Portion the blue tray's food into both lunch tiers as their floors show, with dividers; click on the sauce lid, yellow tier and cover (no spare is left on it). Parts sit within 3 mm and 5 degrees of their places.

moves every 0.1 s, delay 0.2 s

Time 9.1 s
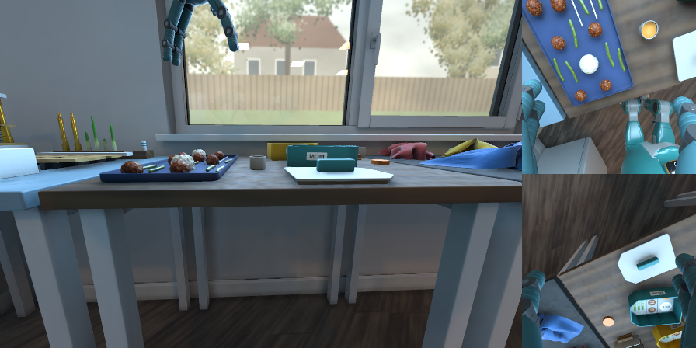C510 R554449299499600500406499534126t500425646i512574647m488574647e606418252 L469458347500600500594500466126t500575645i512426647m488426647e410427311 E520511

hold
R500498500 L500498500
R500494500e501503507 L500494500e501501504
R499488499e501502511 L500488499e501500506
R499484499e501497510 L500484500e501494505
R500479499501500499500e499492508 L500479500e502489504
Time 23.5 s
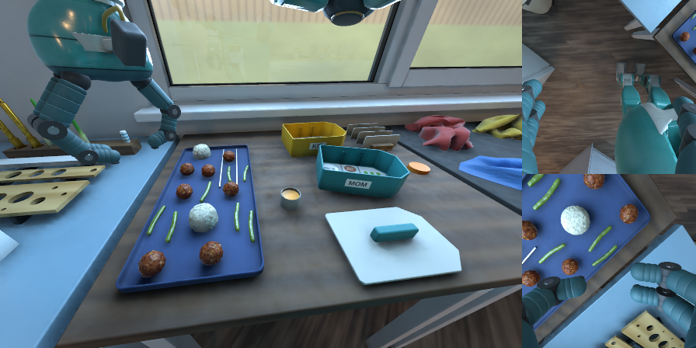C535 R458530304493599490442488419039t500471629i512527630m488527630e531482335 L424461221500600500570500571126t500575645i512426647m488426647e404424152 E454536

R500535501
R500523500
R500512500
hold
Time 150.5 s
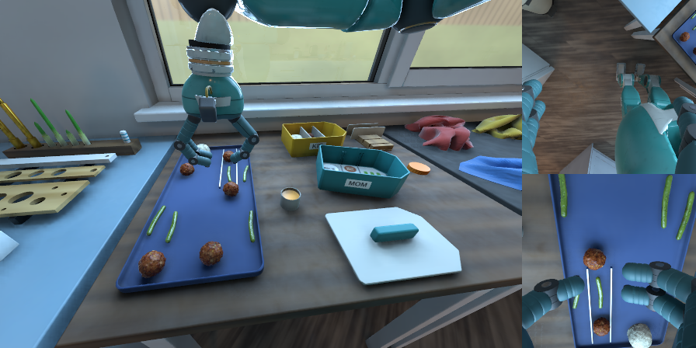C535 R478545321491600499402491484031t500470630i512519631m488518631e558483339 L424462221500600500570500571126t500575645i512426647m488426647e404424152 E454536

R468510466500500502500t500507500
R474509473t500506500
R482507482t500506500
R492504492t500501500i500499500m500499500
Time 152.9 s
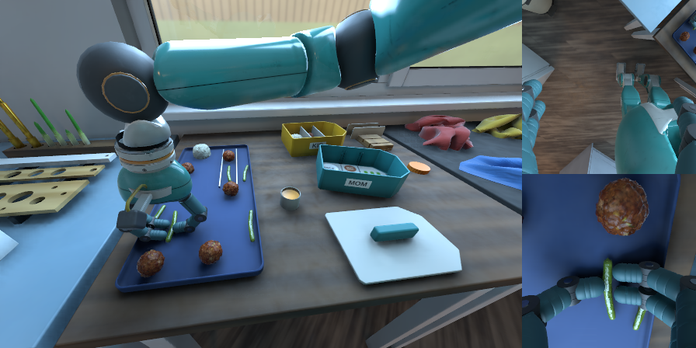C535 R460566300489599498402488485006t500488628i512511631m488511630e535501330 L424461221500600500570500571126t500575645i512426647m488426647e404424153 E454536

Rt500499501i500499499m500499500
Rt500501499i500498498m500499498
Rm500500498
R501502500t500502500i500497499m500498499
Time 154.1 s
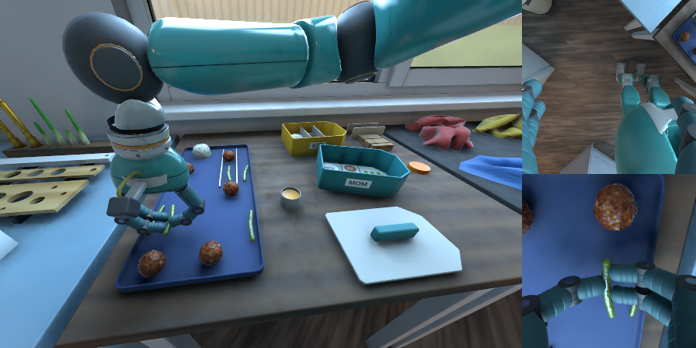C535 R460561300488599498402488485003t500488629i512508630m488509630e535499331 L424461221500600501570500571126t500575645i512426647m488426647e404424152 E454536

hold
hold
R502488500
R507476502500501499500e504484507
R525478509500503498500
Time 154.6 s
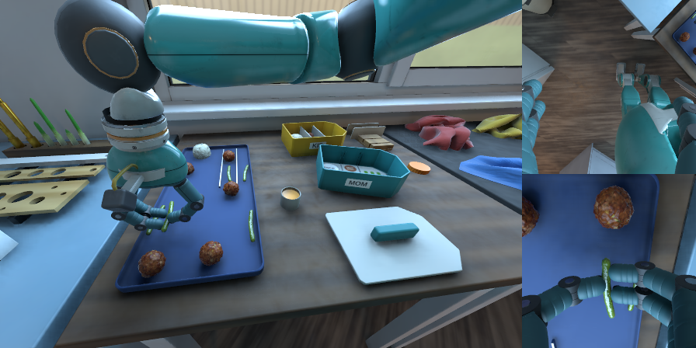C535 R460559300489599498402488485003t500488629i512508630m488509630e535498331 L424461221500600500570500571126t500575645i512426647m488426647e404424152 E454536

R544488516500505497500
R554494520500505496500
R555495520500506496500
R554495520500506496500
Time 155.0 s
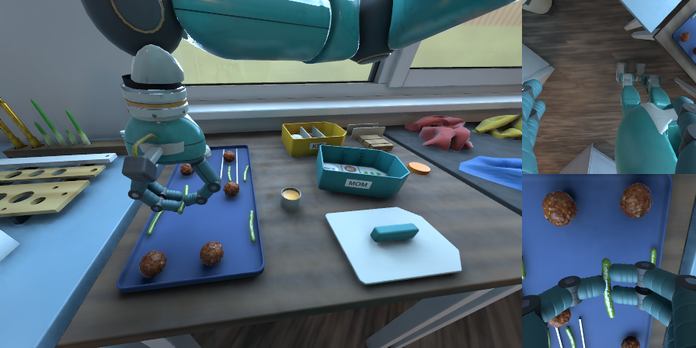C535 R471551304491600499401491489003t500488629i512508630m488509630e544492335 L424462221500600500570500571126t500575645i512426647m488426647e404425152 E454536

R555496520500506495500
R554496520500506496500
R555496520499506496500t500504498i500498500
R555496520499506496500
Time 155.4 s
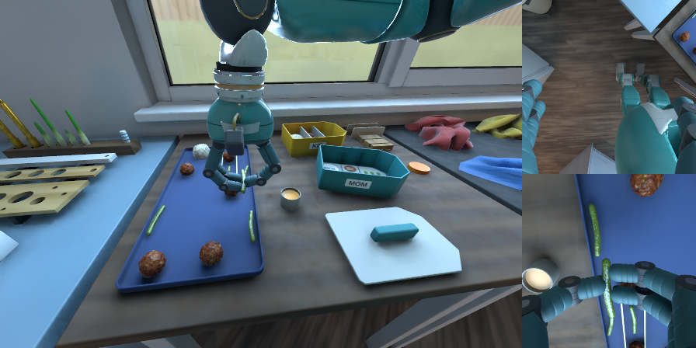C535 R495549313496600500400496497003t500488629i512508630m488509630e567485338 L424461221500600501570500571126t500575645i512426647m488426647e404424152 E454536

R555497520499506496500
R555499520500506496500
R555500521500507496500
R555500521499507495500
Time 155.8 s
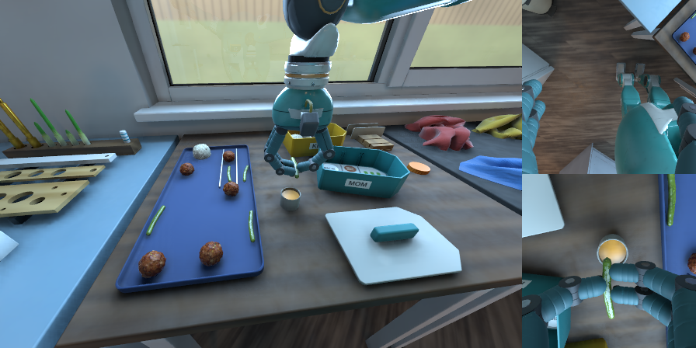C535 R519547322502600499400502506003t500489629i512509631m488509630e589470333 L424461221500600501570500571126t500575645i512426647m488426647e404424152 E454536

R554500521499506496500
R553501520499506496500
R549502518500506497500
R538504514500504497500
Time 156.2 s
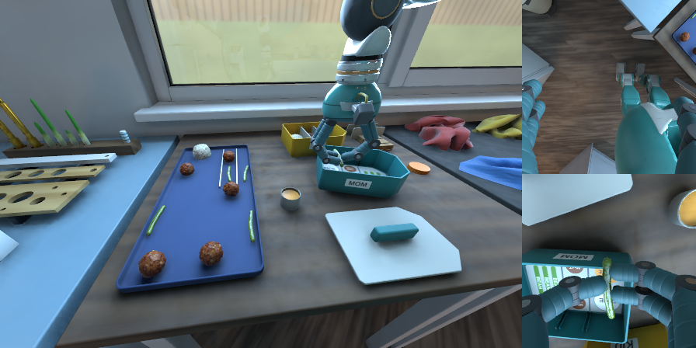C535 R543547331508600499401508515003t500489629i512509631m488509630e603451323 L424461221500600500570500571126t500575645i512426647m488426647e404425152 E454536

R525506510500503498500
R512504505
R503501502
hold
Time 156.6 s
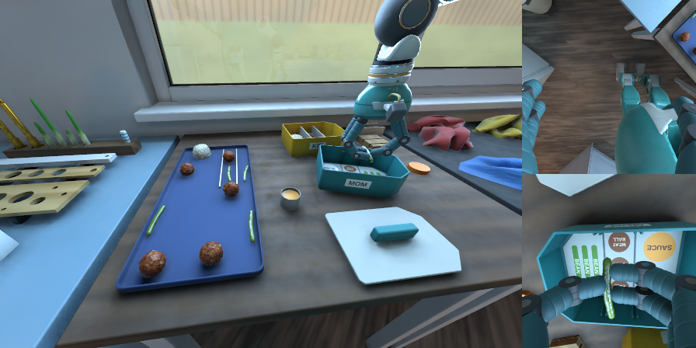C535 R560549337512599497403512521003t500489629i512509631m488509630e606441318 L424461221500600500570500571126t500575645i512426647m488426647e404425152 E454536

hold
R503509500500499499500
R506518500
R504522500
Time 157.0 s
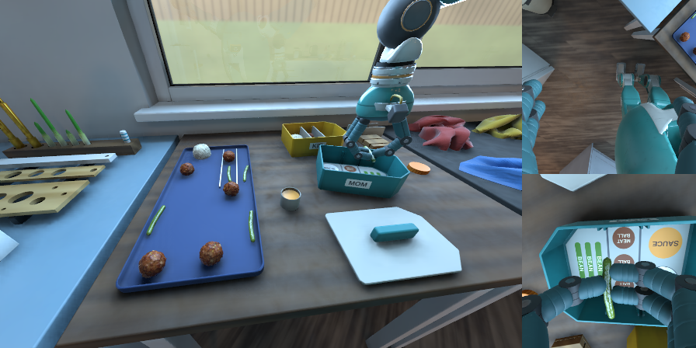C535 R561549337512599498403512522003t500489629i512509631m488509630e606441317 L424461221500600500570500571126t500575645i512426647m488426647e404424152 E454536

R501521501m500499500
R500520501
R500519500
R500515500
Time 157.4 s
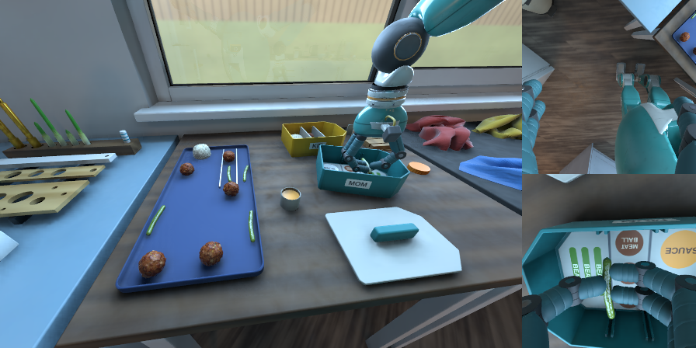C535 R563559337513599497403513521003t500489629i512509631m488509631e606447320 L424461221500600500570500571126t500575645i512426647m488426647e404424152 E454536

R500511500t500503498
Rt500501500i500499500m500499500
Rt500499500i500501500m500501500
R500500500t500498500i500502500m500502500
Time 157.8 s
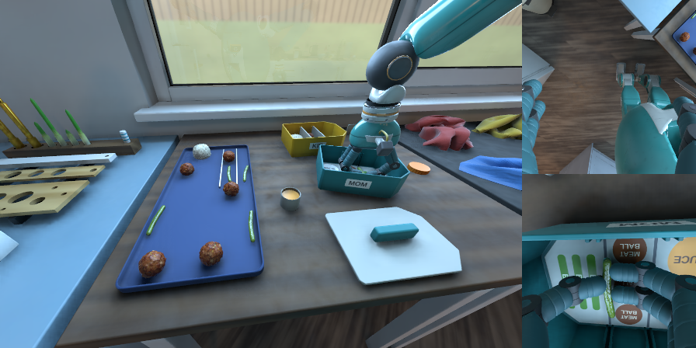C535 R563565337513599497403513521003t500489629i512509631m488509631e605453322 L424461221500600500570500571126t500575645i512426647m488426647e404424152 E454536

Rt500496500i500504500m500504500
Rt500496500i500505500m500505500
hold
Rt500499500i500503499
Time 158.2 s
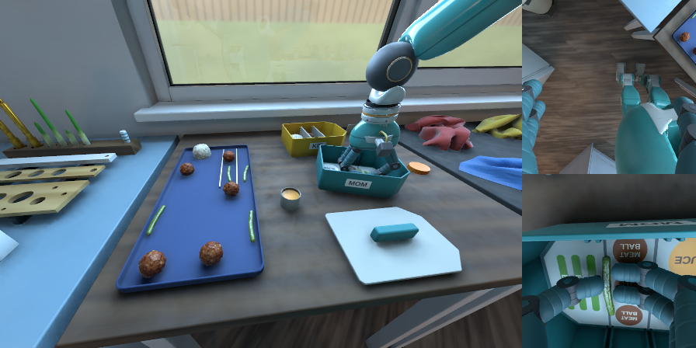C535 R563565337513599498403513521008t500486629i512511632m488511631e605454322 L424461221500600500570500571126t500575645i512426647m488426647e404424152 E454536

hold
hold
R500499500499499498500t500497501i500504500m500503500
R502497501497499490500t500495500i500506500m500505500
R504494503496500481500t500497500i500503500m500503500
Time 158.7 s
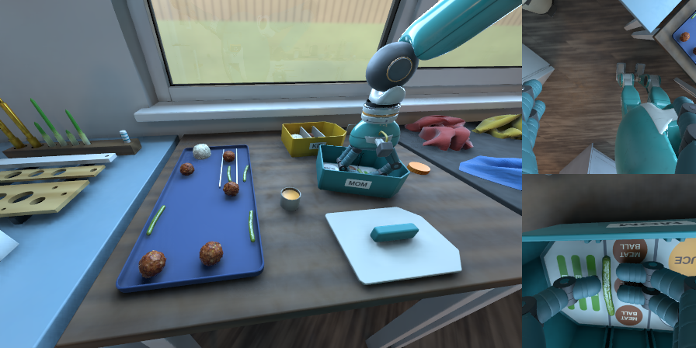C535 R563565337513599498403513521013t500484629i512514631m488515631e605454322 L424461221500600500570500571126t500575645i512426647m488426647e404424152 E454536

R506491504496500477500t500490501i500510500m500510500e483525515
R508488504496499476500t500497500i500502500m500503500e480524515
R505482505495499476500t500490501i500510500m500510500
R501478505495500478500t500488504i500515508m500515508
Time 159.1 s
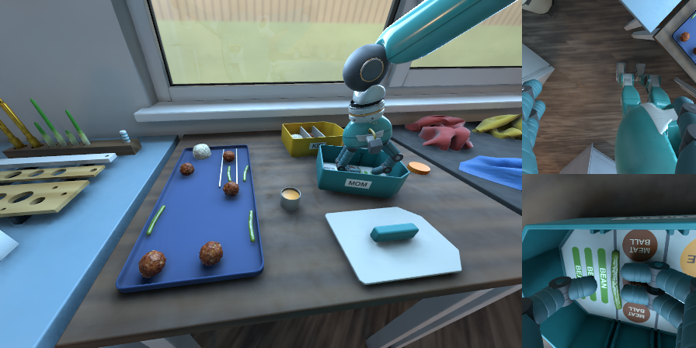C535 R565562338535593492409536520023t500480630i512520631m488519631e601462326 L424461221500600500570500571126t500575645i512426647m488426647e404425153 E454536

R499485503497500486500t500484512i500518514m500518514
R502495500t500483514
R505500499t500488511i500510508m500510508
R507501498
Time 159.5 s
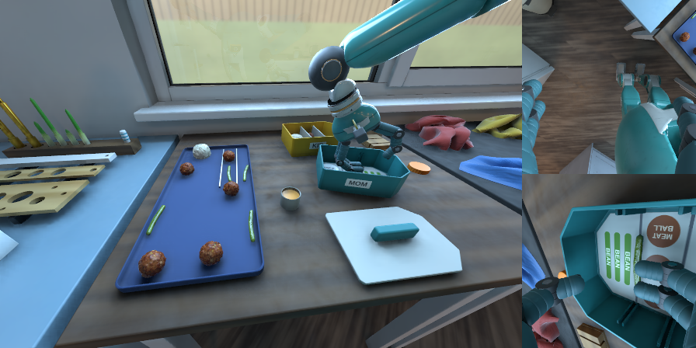C535 R566554340560579487423561516052t500466635i512535638m488535638e593470331 L424461221500600500570500571126t500575645i512426647m488426647e404424152 E454536

R510501498i500503502
R512500497
R513500497
R514500497
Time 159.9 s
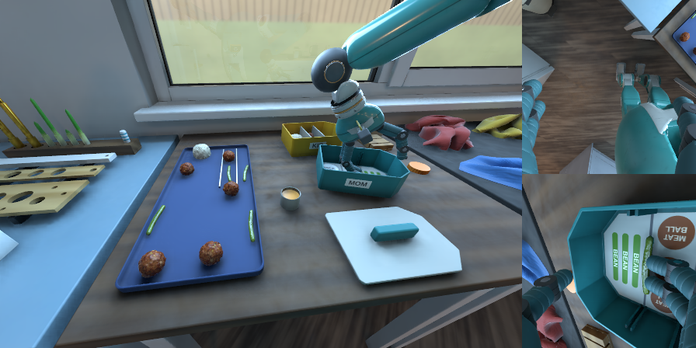C535 R569554339561578487423562516074t500454646i512545646m488545646e595468330 L424461221500600500570500571126t500575645i512426647m488426647e404424153 E454536

R513500497
R512499497
R510500498
R508500499
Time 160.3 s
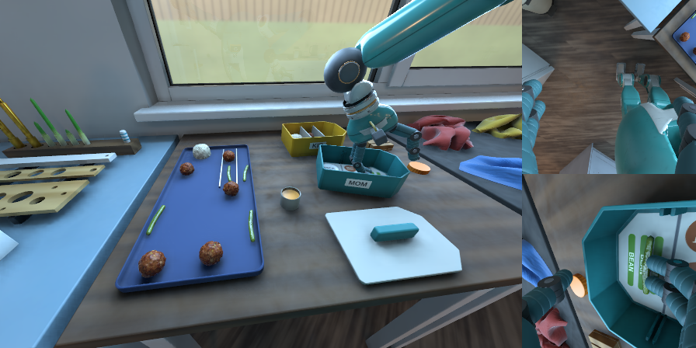C535 R575554338561578487423562516074t500454646i512545647m488545646e598465329 L424461221500600500570500571126t500575645i512426647m488426647e404424152 E454536

R505501499
hold
hold
R506501499m500500501
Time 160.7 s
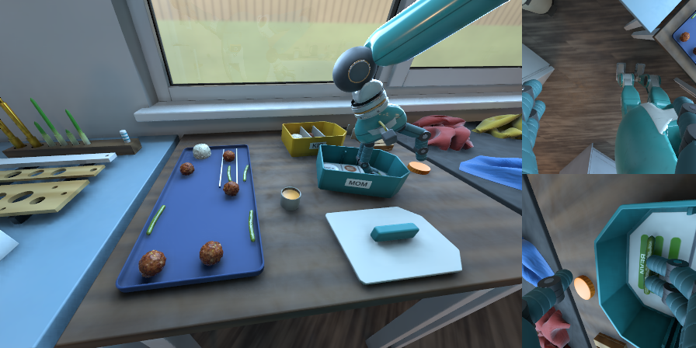C535 R578554337560579487423562516074t500454646i512545646m488545646e600462327 L424461221500600500570500571126t500575645i512426647m488426647e404424153 E454536

R509501498
R508501498
R502500499
R498498500
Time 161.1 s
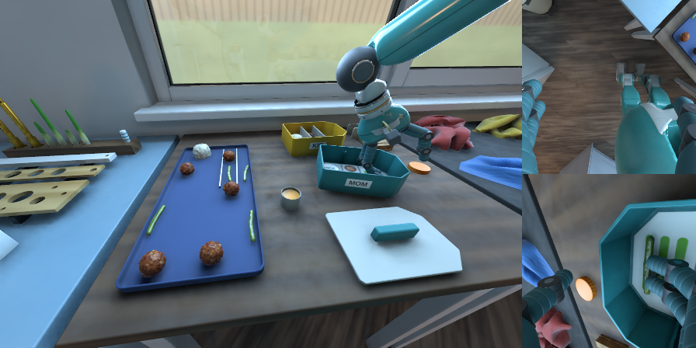C535 R580554337561579487423562516074t500454646i512545647m488545647e601461327 L424461221500600500570500571126t500575645i512426647m488426647e404424153 E454536

R496495501
R497487501
R499479500
R500472500m500500499
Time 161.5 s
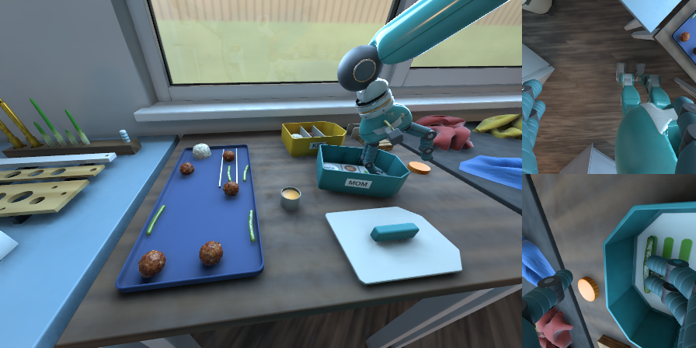C535 R580553337561578487423562516074t500454646i512545647m488545647e600461327 L424461221500600500570500571126t500575645i512426647m488426647e404424153 E454536

R498470500500499500500t500495500i500504500m500504499
R488477502500490501500t500487500i500513500m500513500
R475488504500480502500t500479500i500521500m500521500
R462495505499469503500t500478501i500521501m500521501
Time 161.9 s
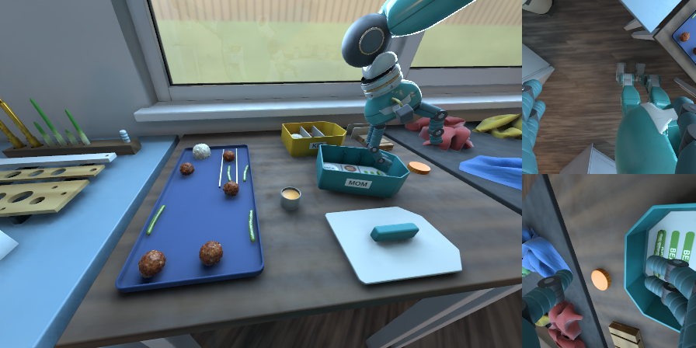C535 R579542337561579488423562516075t500454646i512545647m488545647e602453324 L424461221500600500570500571126t500575645i512426647m488426647e404424152 E454536

R452498505499460505500i500518499m500518499
R445499505498454506500t500490499i500510499
R442499504498452506500
R442500502497452505500i500502500m500502500
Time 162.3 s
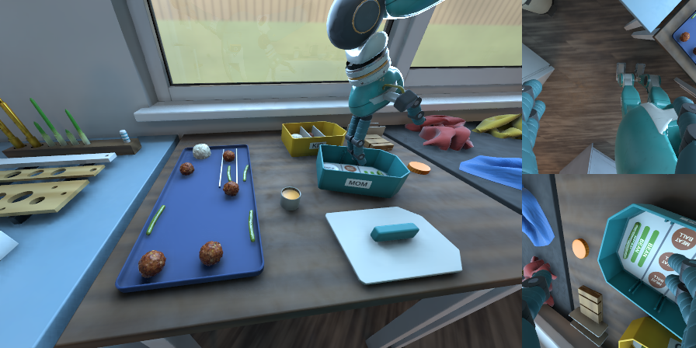C535 R564539339556582513421558480123t500430647i512569647m488569647e598458328 L424461221500600500570500571126t500575645i512426647m488426647e404424153 E454536

R442501500495452504500e483510509
R443501497494452504500
R443500494494451503500
R443501491494451502500
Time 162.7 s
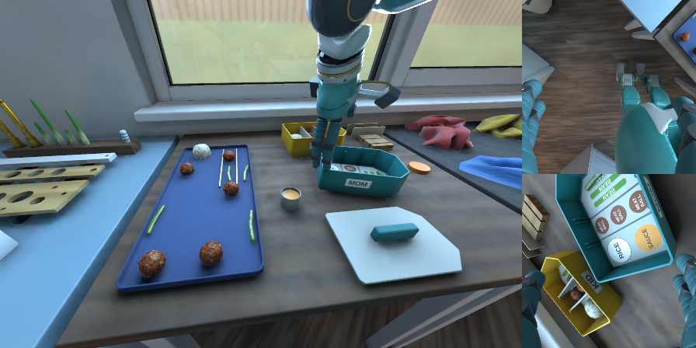C535 R538539341529586541451550429126t500425645i512574646m488574646e590466333 L424461221500600500570500571126t500575645i512426647m488426647e404424152 E454536

R443500490494451501500
R447502481494451500500
R450504471494451499500
R455504464494451497500
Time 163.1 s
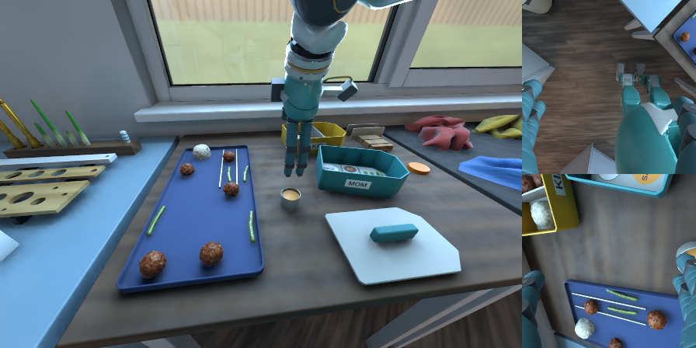C535 R512539338495591542511542410126t500425645i512574647m488574647e584469335 L424462221500600500570500571126t500575645i512426647m488426647e404425152 E454536

R460503461495451496500
R465503457496452496500
R471504453497453496500
R478503457498458496500
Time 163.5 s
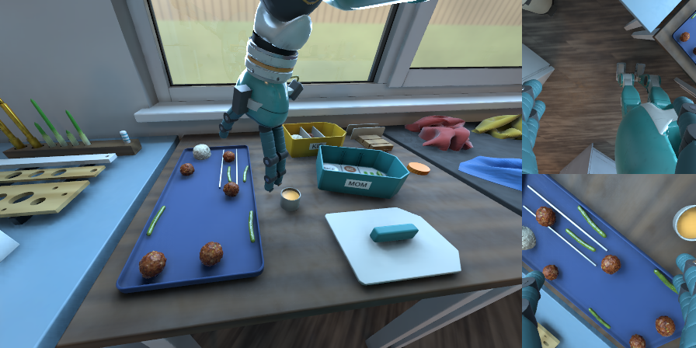C535 R491541323475594522571533438126t500425645i512574647m488574647e574473338 L424462221500600500570500571126t500575645i512426647m488426647e404425152 E454536

R484502463499465496500
R489502472499475497500
R493501482499484498500
R497500492500492499500
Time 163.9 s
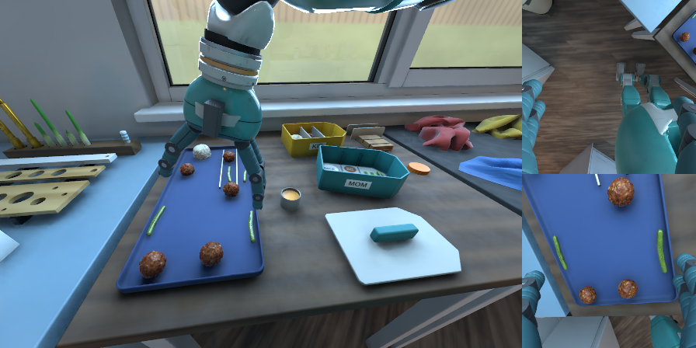C535 R480542304473596502596527492126t500425645i512574647m488574647e560477340 L424462221500600500570500571126t500575645i512426647m488426647e404425152 E454536

R499500498
hold
hold
R499509504500500501500
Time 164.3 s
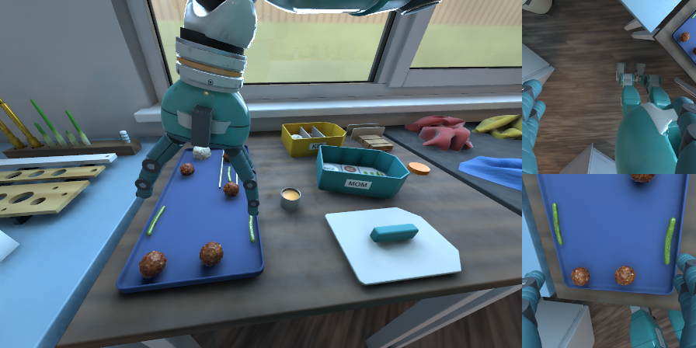C535 R478542299475597498597525506126t500425645i512574647m488574647e555478340 L424462221500600500570500571126t500575645i512426647m488426647e404425152 E454536

R497519508
R497524507500500501500
R498523505500500502500
R500519502
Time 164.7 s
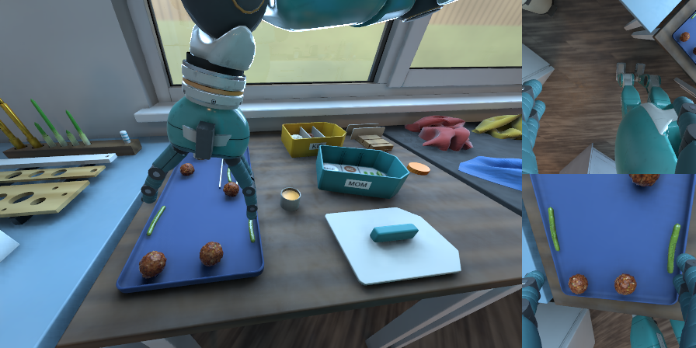C535 R478548301475597498596526506126t500425645i512574647m488574647e556480339 L424462221500600500570500571126t500575645i512426647m488426647e404425152 E454536

R500513500
R499509499
R499506500
R497503501
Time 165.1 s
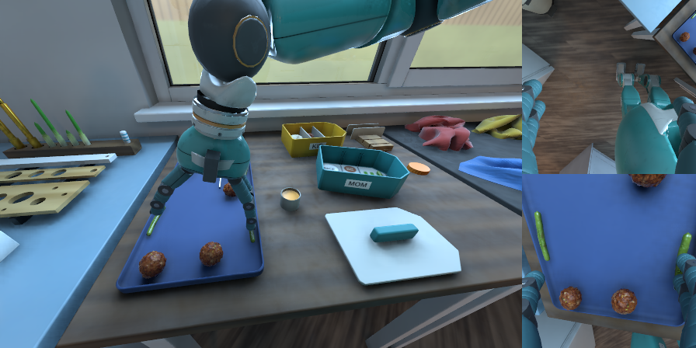C535 R477555301473596498596527506126t500425645i512574647m488574647e557484338 L424462221500600500570500571126t500575645i512426647m488426647e404425152 E454536

R494502500
R492502500
R490501499i500498501m500498501
R490501499m500497501
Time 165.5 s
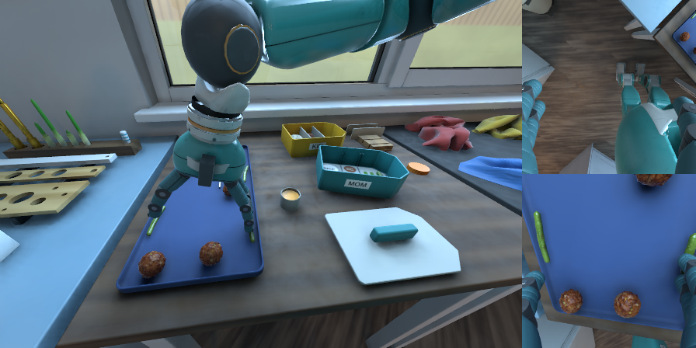C535 R476556301474597498596526506126t500425645i512576646m488576646e555485338 L424462221500600500570500571126t500575645i512426647m488426647e404425152 E454536

R490501500
R490500500m500499500
R491499499
R491499499m500501500
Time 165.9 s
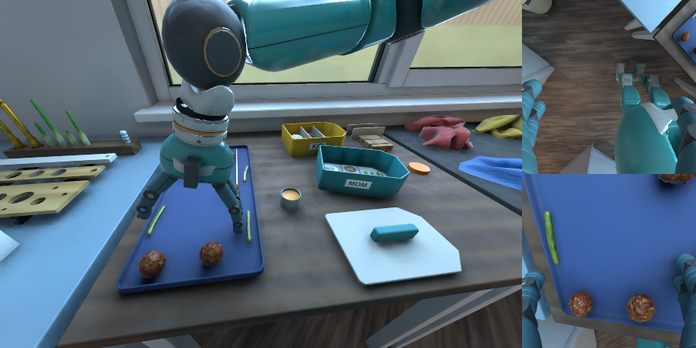C535 R471556301473596498596527506126t500425645i512574647m488573647e552486338 L424462221500600500570500571126t500575645i512426647m488426647e404425152 E454536

R491500499
R495500500
hold
hold
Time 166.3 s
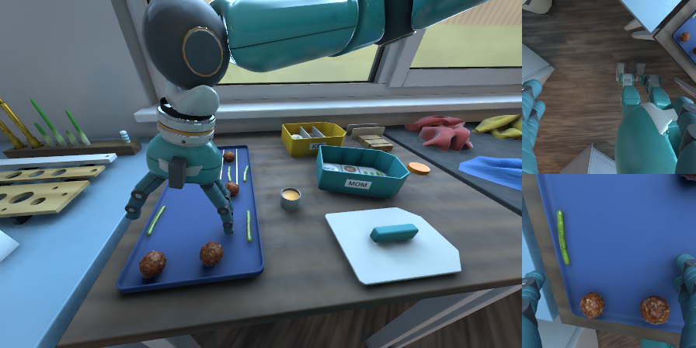C535 R468556301473596498596527506126t500425645i512574647m488574647e548487337 L424462221500600500570500571126t500575645i512426647m488426647e404425152 E454536

R500496500
R500491500
R500485500
R500480500
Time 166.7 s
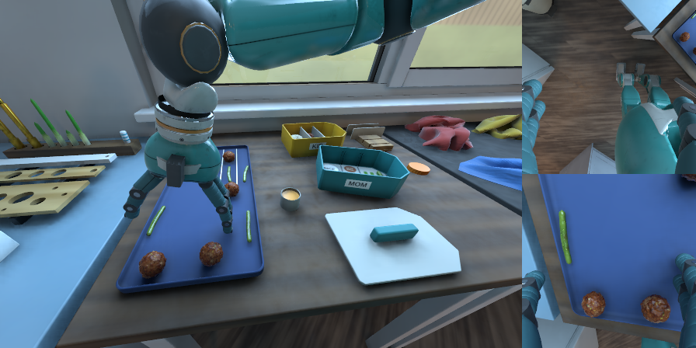C535 R468555301473596498596527506126t500425645i512574647m488574647e548487337 L424462221500600500570500571126t500575645i512426647m488426647e404425152 E454536

R500476500
R501477500500502500500t500505500i500496500m500495500
R503486501500512499500t500513500i500488500m500488500
R505496501500525498500
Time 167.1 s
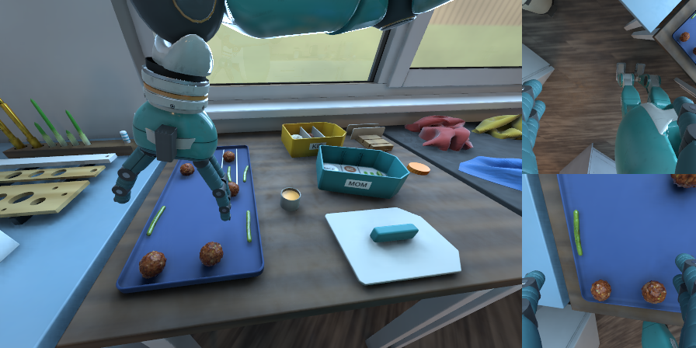C535 R468546301473596498596527506126t500425645i512573647m488574647e548482338 L424462221500600500570500571126t500575645i512426647m488426647e404425152 E454536

R507501501500536498500t500510500i500490499m500490499
R508501501500543498500t500507500i500490499m500490499
R509501501499546498500t500505500i500490500m500489500
R509501502499547498500t500505500i500489500m500488500
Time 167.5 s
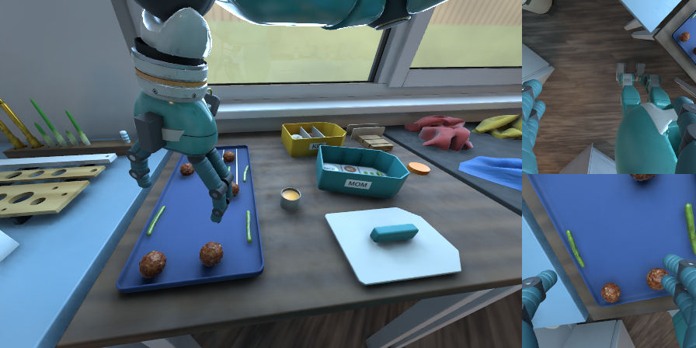C535 R470544302477597508591525466105t500439646i512560647m488561647e546482338 L424462221500600500570500571126t500575645i512426647m488426647e404425152 E454536

R509500502499548498500t500506500i500488499m500488499
R509501502499548499500t500507500i500489496m500488495
R509501502498547499500t500508500i500488491m500488490
R509501502498547499500t500508500i500487485m500487485e492499500
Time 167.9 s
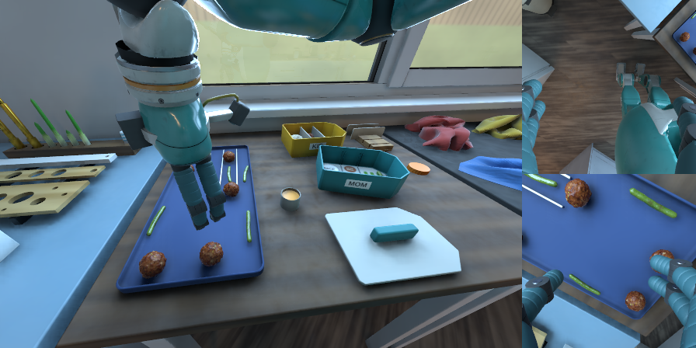C535 R475544302490598518548521415084t500445646i512547646m488546646e541487336 L424462221500600500570500571126t500575645i512426647m488426647e404425152 E454536

R509500503498547500500t500509496i500489487m500489488e494492502
R509500503498547501500t500509493i500490492m500489493e498490503
R509501503498548501500t500509490i500490498m500490498e503496501
R509502503498548501500t500512487i500488500m500488500e505494502
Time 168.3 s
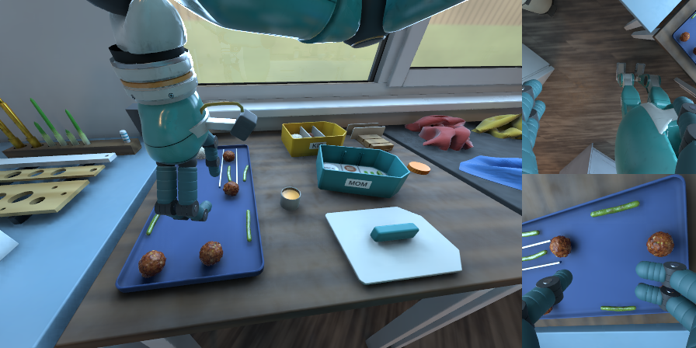C535 R479544303503598517481517403058t500456644i512531632m488531632e538488336 L424461221500600500570500571126t500575645i512426647m488426647e404424153 E454536

R509503503498547501500t500511490i500489500m500493500e508496502
R508504502499547502500t500509494i500494500m500495500e510503502
R506506501499545502500t500506498i500496500m500496500
R504508501499541502500t500505500
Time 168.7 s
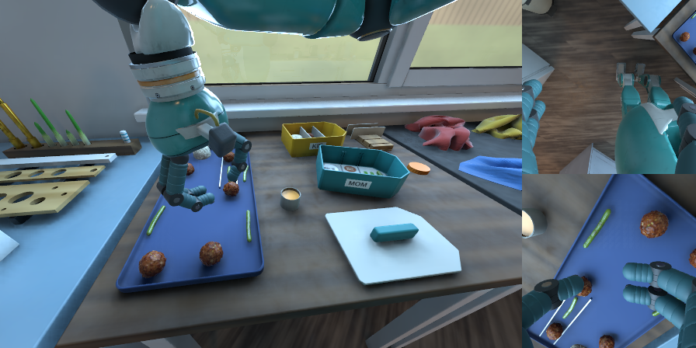C535 R483545304511599509422514439033t500470631i512519631m488520631e540485337 L424461221500600500570500571126t500575645i512426647m488426647e404425152 E454536

R502508502500531502500t500507500
R502509501500520501500t500507500
R501506500500510500500t500506500
Rt500501499i500500499
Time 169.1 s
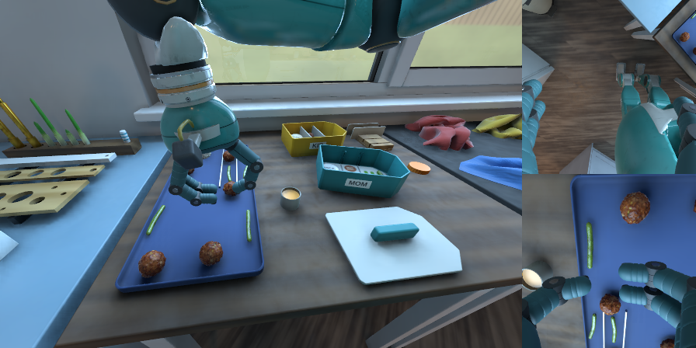C535 R485549305511599501401511488023t500476630i512516631m488517631e545489337 L424461221500600501570500571126t500575645i512426647m488426647e404424152 E454536

Rt500501499i500498499m500498499
Rt500502500i500500499m500500499
R500502500m500501500
R501513497i500501500m500501500
R503525494
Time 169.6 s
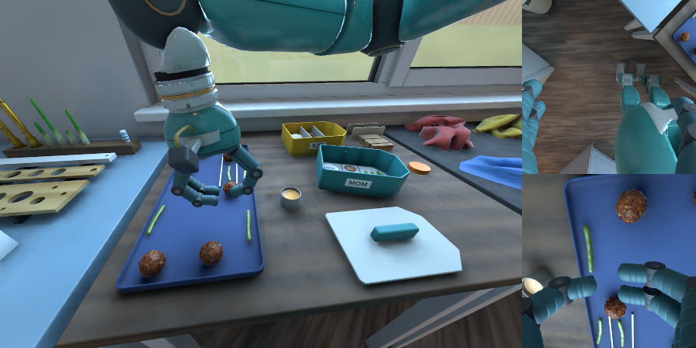C535 R485550305512599501401512493018t500481629i512516630m488516630e545490336 L424461221500600500570500571126t500575645i512426647m488426647e404424152 E454536

R503530494500500499500
R501530496
R500524498
R500516499
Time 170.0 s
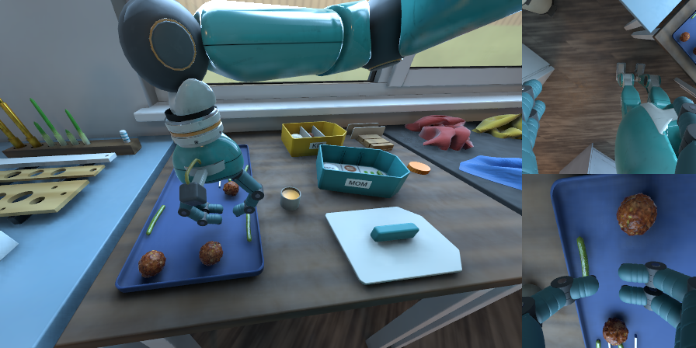C535 R486560303513599501401513493017t500482630i512516630m488516630e546495335 L424461221500600500570500571126t500575645i512426647m488426647e404424153 E454536

R500507500
hold
R501501500t500504500i500497501m500497501
Rt500505500i500496501m500496501
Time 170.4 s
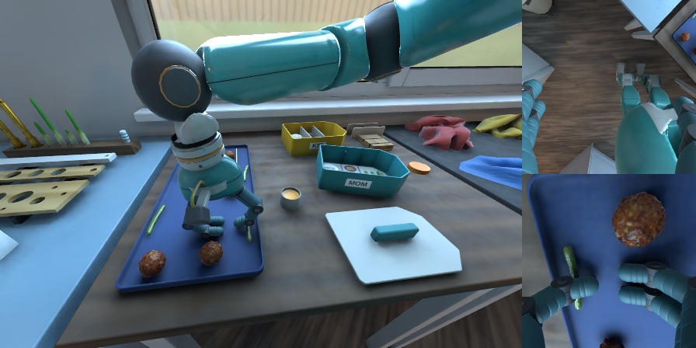C535 R486566302512599501401512493017t500482630i512516630m488516630e545499333 L424461221500600501570500571126t500575645i512426647m488426647e404424152 E454536

Rt500505500i500496501m500496501
Rt500504500i500496501m500496501
Rt500503499i500495500m500495500
Rt500503500i500495500m500495500
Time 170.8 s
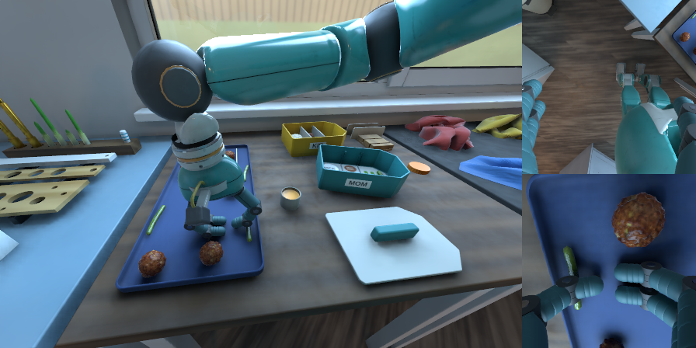C535 R486566302512599501401512493009t500487630i512512630m488512630e546499333 L424461221500600500570500571126t500575645i512426647m488426647e404424153 E454536

Rt500504500i500495500m500495500
Rt500504500i500496500m500496500
Rt500504500
R500498500t500500499i500499500m500499500
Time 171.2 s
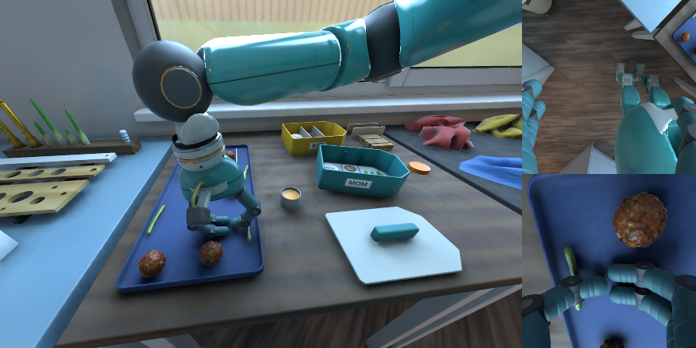C535 R486566302512599501401512493000t500491630i512507630m488507630e546499333 L424461221500600500570500571126t500575645i512426647m488426647e404424153 E454536

R500495500t500502498i500498499m500498499
R500491500t500502498i500498499m500498499
R500488500
R500486500
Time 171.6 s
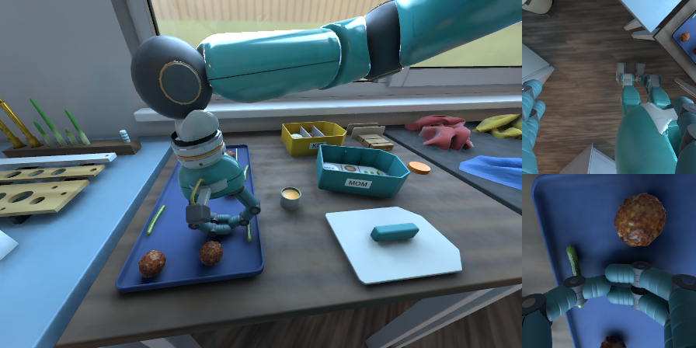C535 R486564302513599501401513493000t500493629i512505630m488505630e546499333 L424461221500600500570500571126t500575645i512426647m488426647e404424152 E454536

R500486500t500500501
R500491500t500500501
Rt500501500
hold
